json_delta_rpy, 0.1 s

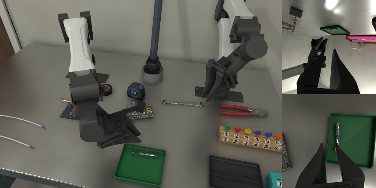R 421 29 73, -16 53 -83, 96 28 0, 25. L 259 226 136, 54 -63 -56, 75 66 -2, 18. Camera 859 136 621, -75 -17 -64, -22 98 0

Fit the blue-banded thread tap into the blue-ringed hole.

{"right": {"position": {"x": 3.9, "y": 2.1, "z": -6.3}, "rotation": {"roll": -1.3, "pitch": -0.4, "yaw": -0.3}}}
